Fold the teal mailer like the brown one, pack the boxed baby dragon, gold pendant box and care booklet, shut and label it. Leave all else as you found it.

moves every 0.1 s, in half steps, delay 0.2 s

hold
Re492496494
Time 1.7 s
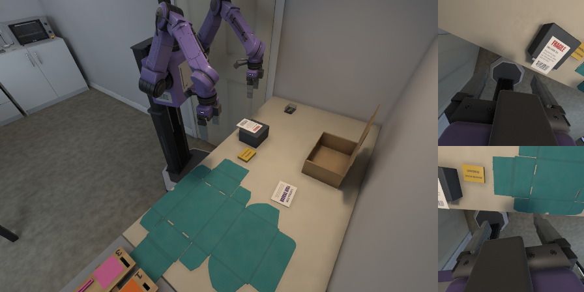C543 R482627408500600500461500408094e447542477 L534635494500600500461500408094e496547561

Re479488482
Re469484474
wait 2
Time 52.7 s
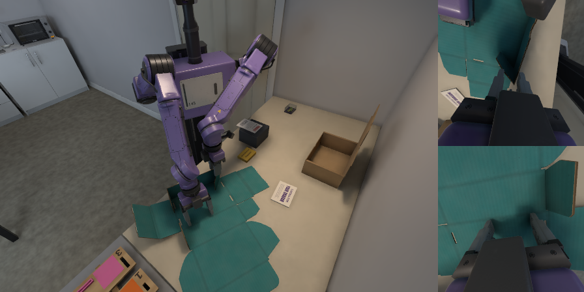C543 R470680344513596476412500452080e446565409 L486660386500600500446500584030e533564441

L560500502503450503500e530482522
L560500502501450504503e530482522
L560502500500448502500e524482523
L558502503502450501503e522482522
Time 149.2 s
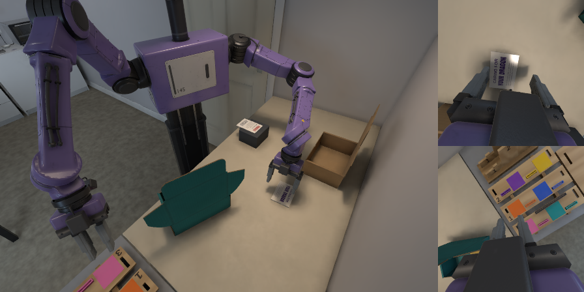C543 R422624294523588458412500452030e407521380 L549670368488598483417499556090e576598457

L500504500
hold
hold
L501508506
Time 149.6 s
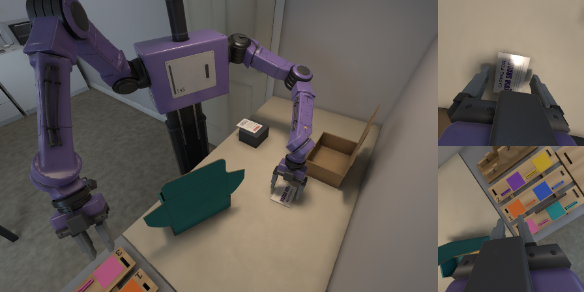C543 R422624294523588458412500452030e407521380 L552675367488598483416499554090e575600456

L500514510500502500500
L500520510
L499520506
L499520502500502500500
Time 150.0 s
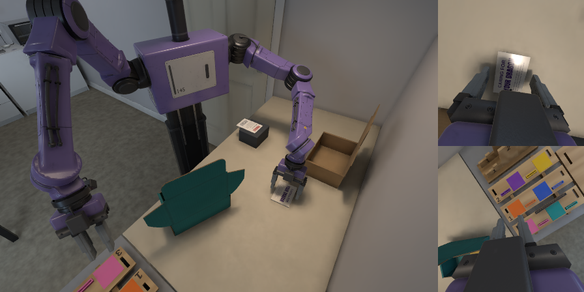C543 R422624294523588458412500452030e407521380 L553677368488598483416499554090e575600456

L498520500
L500514500
hold
hold
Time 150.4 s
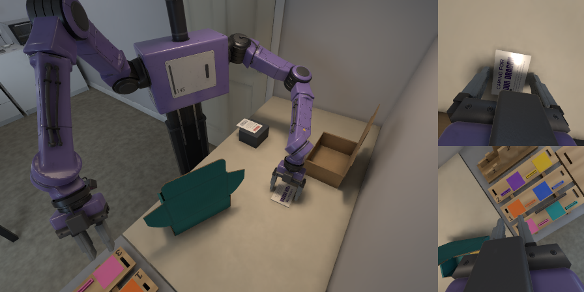C543 R422624294523588458412500452030e407521380 L553680368488598483416499555090e575602456

L500500500500500500496
hold
L500500500500500500496
hold
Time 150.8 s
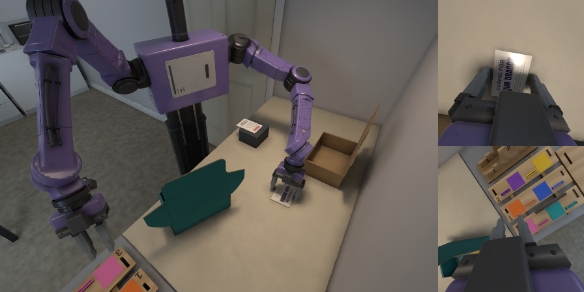C543 R422624294523588458412500452030e407521380 L553681368488598483416499555086e575602456

L500500500500500500496
hold
L500500500500500500496
hold
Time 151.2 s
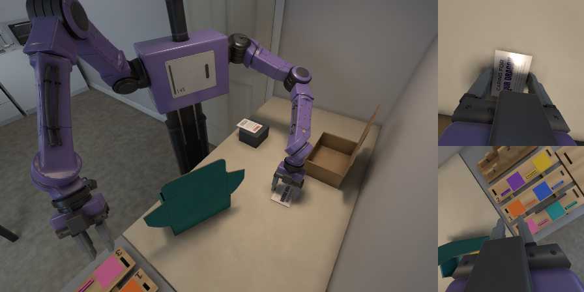C543 R422624294523588458412500452030e407521380 L553681368488598483416499555078e575602456

L500498500500500500496
hold
hold
L500488500
L498474500
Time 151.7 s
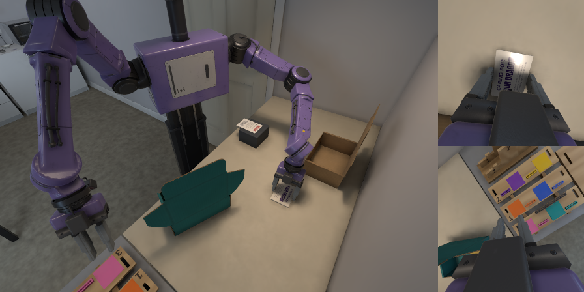C543 R422624294523588458412500452030e407521380 L553681368488598483416499555073e575602456

L500452500e510484508
L500438502e512478509
L500446502
hold
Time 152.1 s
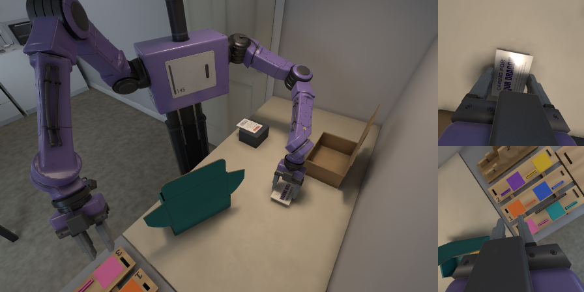C543 R422624294523588458412500452030e407521380 L553675368488598483416500555073e576599457

L498488500500500500500
hold
hold
L502500500
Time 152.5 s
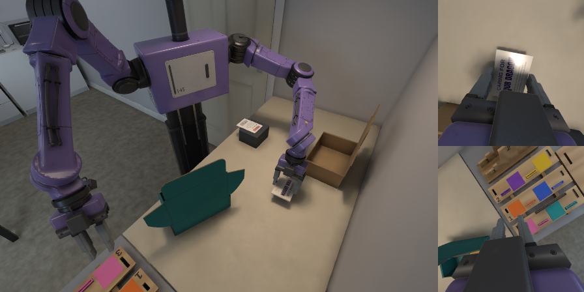C543 R422624294523588458412500452030e407521380 L552670368488598483416500555073e577598457

L480492511500502500500
L443480528500508500500
L406466545500512500500e510490514
L384458556500516500500e509490512
L377456560500518500500e506490507
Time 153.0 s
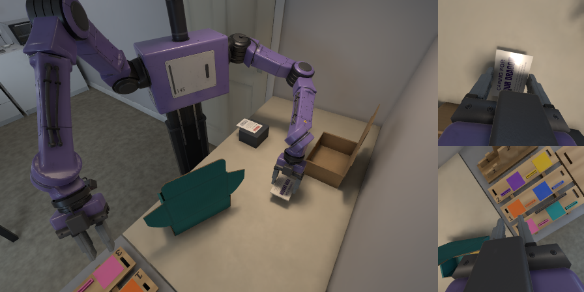C543 R423624294523588458412500452030e407521380 L548669370488598483418500557073e578596459

L377456560500518500500e503486497
L376456558502518500500e499488488
L374456557502518501500e492490475
L370458549502518501500e484492461
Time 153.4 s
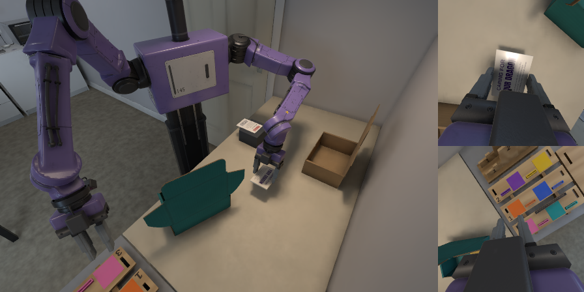C543 R422624294523588458412500452030e407521380 L528662379487598483423501564073e579595459

L367460536500518502500e474492444
L364466516500520500500e457496422
L364472491500520500500e441500407
L368480465500520500500e425502399
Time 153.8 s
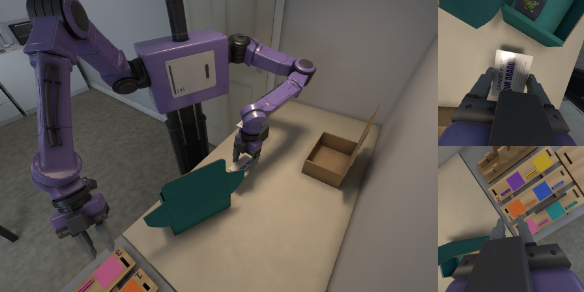C543 R422624294523588458412500452030e408521380 L507655387485598485430500571073e575593451

L374488444500520502500e410506398
L380492428500518502500e401506404
L386496416498518500500e393508412
L390498409498518500500e386506420
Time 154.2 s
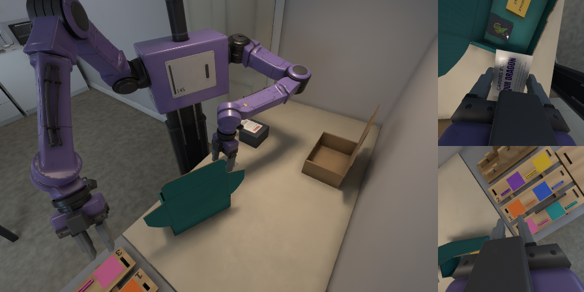C543 R422624294523588458412500452030e408521380 L486652381484598488438500579073e561594434

L392500406498516500500e378506428
L393500404498516500500e370504438
L393500404498516500500e362502448
L412500422498514500500e380498463
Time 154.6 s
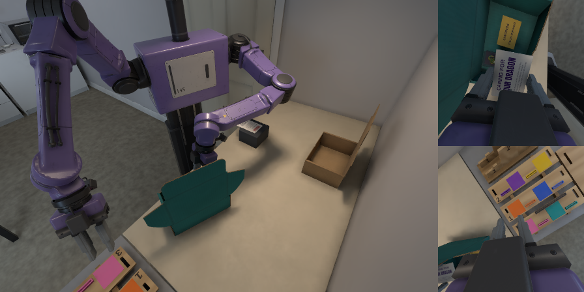C543 R422624294523588458412500452030e408521380 L468652367483598490446499584073e542595422

L443500450e421498480
hold
hold
hold
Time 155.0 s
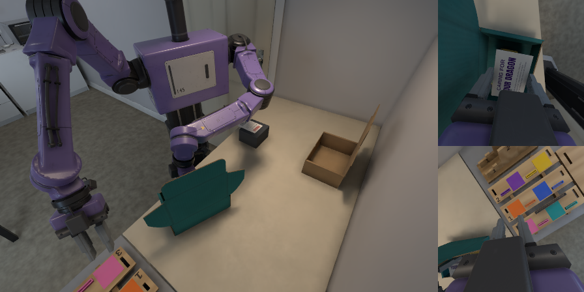C543 R422624294523588458412500452030e407521380 L455652355482598491453499588073e526594417

hold
hold
hold
hold
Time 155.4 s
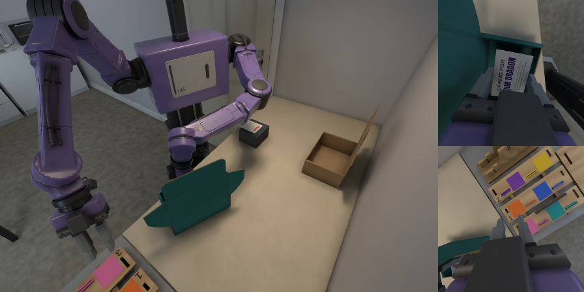C543 R423624294523588458412500452030e407521380 L455652355482598490453500588073e526594417

L502500500
hold
hold
hold
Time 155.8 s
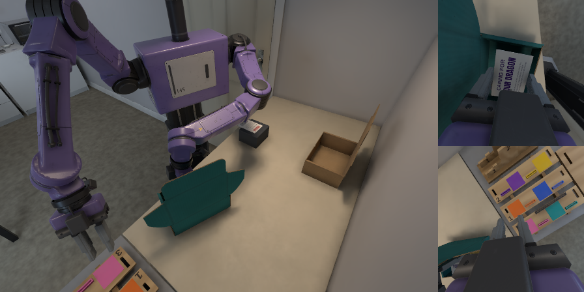C543 R422624294523588458412500452030e407521380 L455652355482598490453500588073e526594417

L501540496
L504580493e486540511
L506614490e477554516
L506618490e471554515
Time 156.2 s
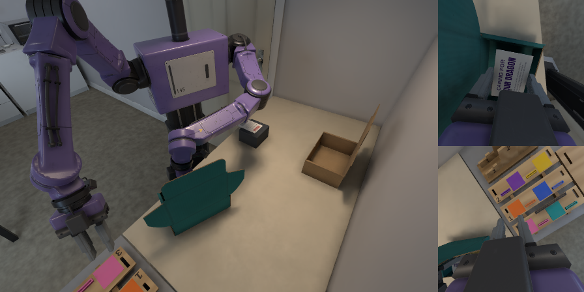C543 R422624294523588458412500452030e407521380 L455657354482598491453500588073e525597417

L504596493498500500500e477542514
L503564497
L500534500
L500516500500500500510
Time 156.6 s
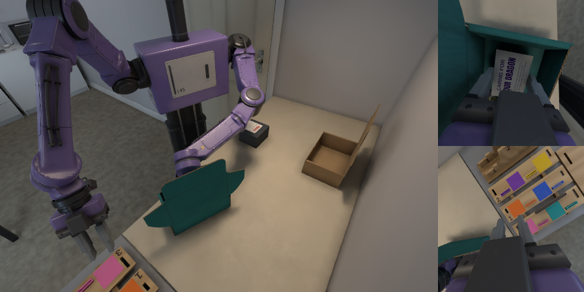C543 R422624294523588458412500452030e407521380 L456674353482598491453500588073e521604419

L500508500
L500504500500500500500
hold
hold
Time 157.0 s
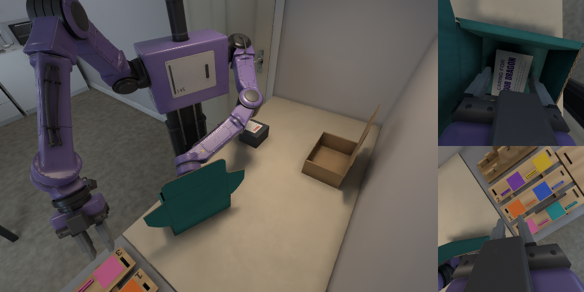C543 R422624294523588458412500452030e407521380 L456676353482598491453500588083e520605420

hold
hold
hold
L502498501
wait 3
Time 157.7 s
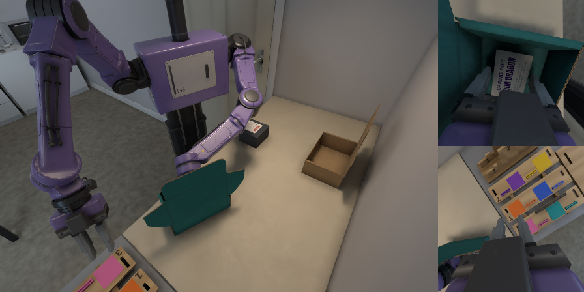C543 R422624294523588458412500452030e407521380 L456676353482598490453500588083e520605420

hold
R511494510499484496500 L497454505
R520490522500470492500 L496408507e528462489
R528486530499456488500 L496368509e536446485
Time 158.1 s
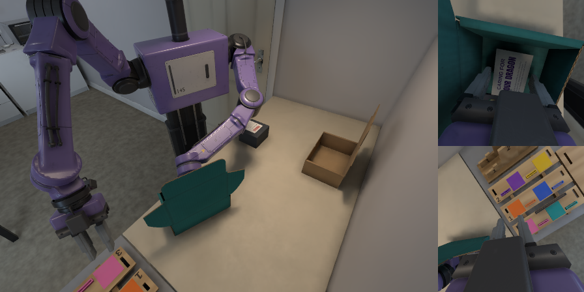C543 R423624294524588459413500451030e407521380 L456675353482598490453500588083e521604420

R531486534499452488503 L498356509498500500482e536440485
R533488535499450488500 L509352504491498498500e542432488
R533492535499450488500 L520354497485496495468e545428491
R533494535499450488500 L531354491478494493500e546426495
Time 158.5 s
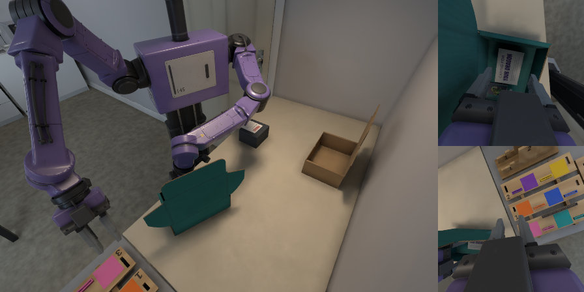C543 R427622299539586466428505431033e396521381 L455653354482598488452501588065e527595417

R531496536499450486500 L537354489475494491483e543424498
R529498536499452486500 L536354487475494491500e540424503
R527500537499452486500 L536352487475492491481e534422504
R527504535499452488500 L537354483473492492500e529420508
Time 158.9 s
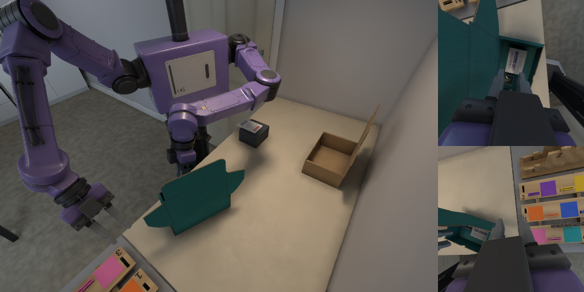C543 R433621305553582479451509413033e386524380 L461629352486596475450515585030e535583417

R527506535499450488500e469534483 L537358475471492490489e520424508
R524506533499450488500 L537380446469492491500e503440503
R524506533499450486500 L531408413467490489500e481460496
R522512532499452486500 L521456382467490489500e456488486
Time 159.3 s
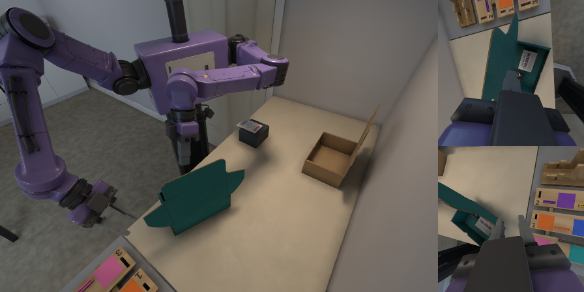C543 R437622311562578494477511403033e381529378 L467606348492591460447530579000e538571418

R520514532499452488503 L513494372469492491500e447508484
R520516532499450488500 L508512402478494493500e453514484
R520516532499450488500 L505514443
R522516534499450488500
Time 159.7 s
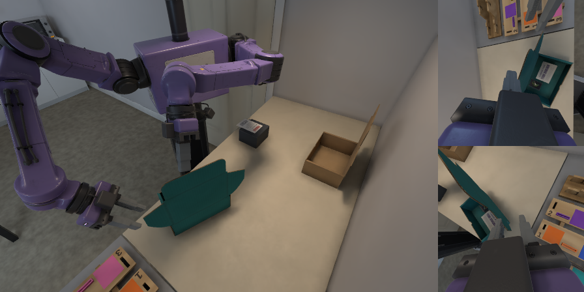C543 R440624316566574512505511401036e378535373 L469602330499584446446545571000e531570416

R521516536499452488500 L501502496
R518520535499452488500
R516520531499454488500
R511516522500466490500
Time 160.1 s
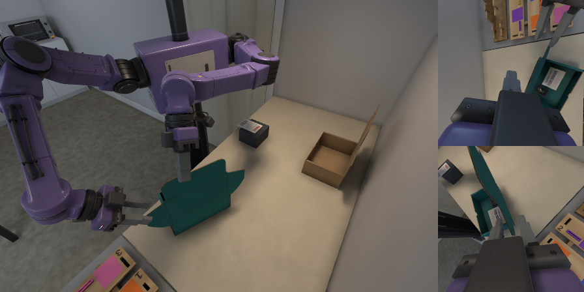C543 R444627321566569530533509406036e379542368 L470602327500582443445548569000e530571415

hold
hold
hold
R500500502
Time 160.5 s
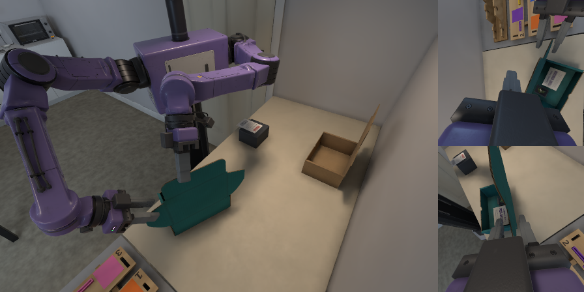C543 R445629324563567540547508412036e381545366 L470602327500582443445548569000e530571415

hold
R510512508498498499500 L499500504
R528528522493496497500 L498500511500496500500
R546546536491496496500 L499500515
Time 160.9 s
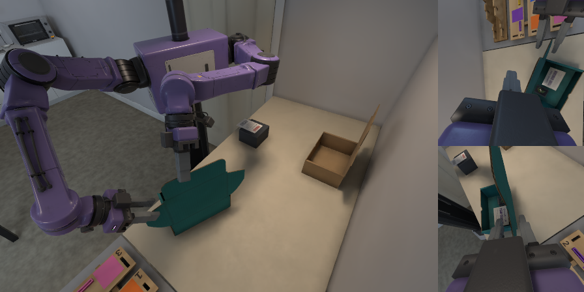C543 R445629324563566539547507412036e381546366 L470602327500582443445548569000e530571415

R555558542
R550552536
R532534521
hold
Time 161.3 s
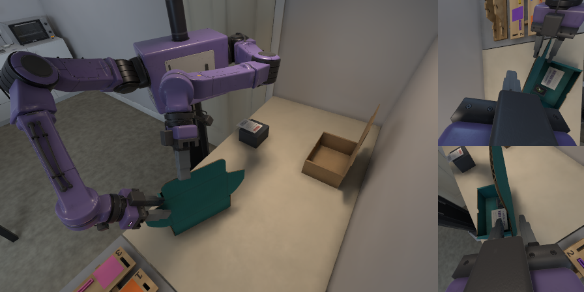C543 R453637330564567538549503413036e383547364 L470602329501582443444548568000e531570416

R505504503
R500500502500500500464
L499498502
hold
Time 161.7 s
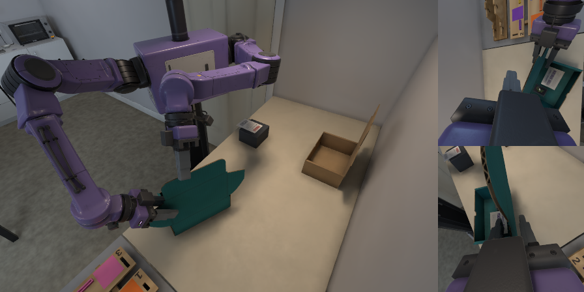C543 R455639331564567538549503413022e384548363 L469602329501582443444548568000e531570416

hold
L499520494
L496558482e489528496
Re506498501 L486568493e489534496
L473544525e500520500
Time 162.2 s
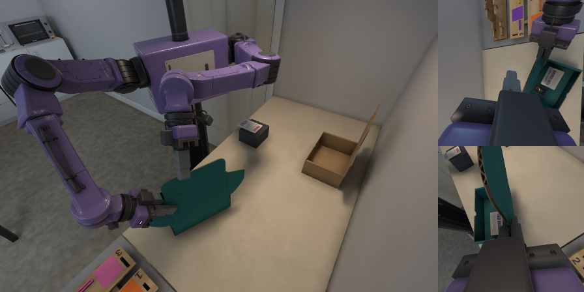C543 R455639331564567538549503413007e384548363 L469604329501582443444548568000e530571415

L460514559e509500502
L455504580e511494502
L456518582e513498503
L458542576e506508501
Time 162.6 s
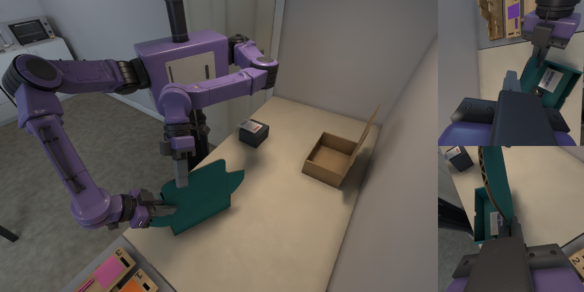C543 R455639331564567538549503413007e384548364 L465611332501582443444548568000e531573415

L468562557e504520499
L482578535e498532499
L496584511e502538501
L506582492e496538499
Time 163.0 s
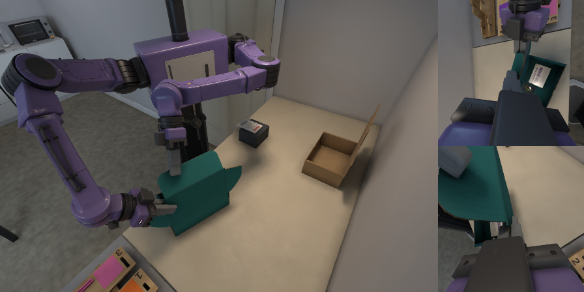C543 R455639332564567538549502413007e385548363 L458616344501582442444548568000e532575416

L512566483e498532500
L512550481
L509530486
hold
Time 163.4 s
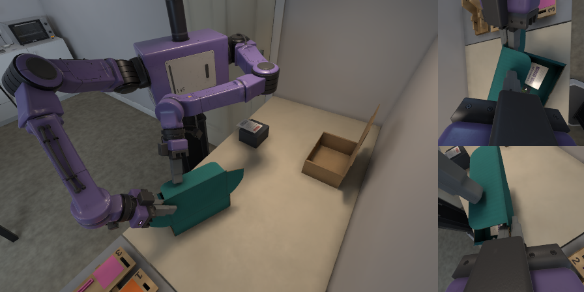C543 R455639331564567538549503413007e385548363 L459628344501582443444548568000e531581416

L496502509
L482488535
L470468563e500476498
L468444582e504466499
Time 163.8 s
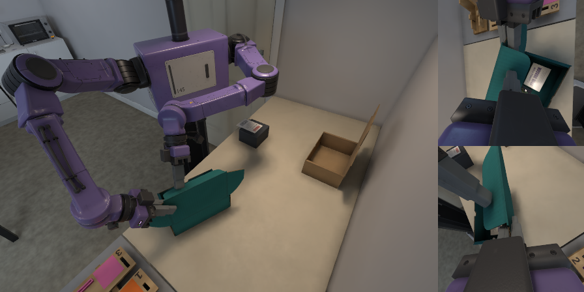C543 R455639331564567538549503413007e385548363 L459630343501582443444548568000e531581416

L474440574e504468499
L487456548
hold
hold
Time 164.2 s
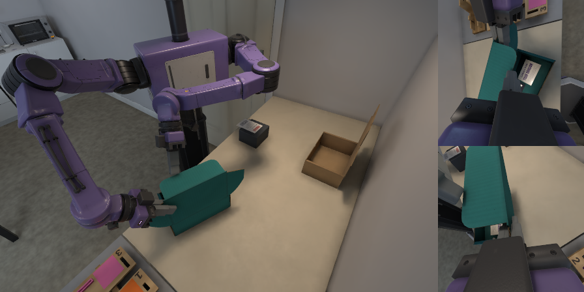C543 R455639331564567538549503413007e385548364 L454624354501582443444548568000e532577416

hold
hold
hold
R500500500500500500519 L531502528506502507510
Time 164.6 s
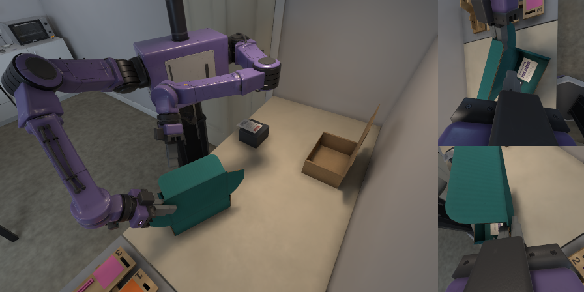C543 R455639331564567538549503413007e385547363 L454621356501582443444548568000e532575416

L564504553511504512508e587510531
L594504574514508517500e625520552
R504498501 L606504582517508519503e635524569
L606504584517510519500e632526582
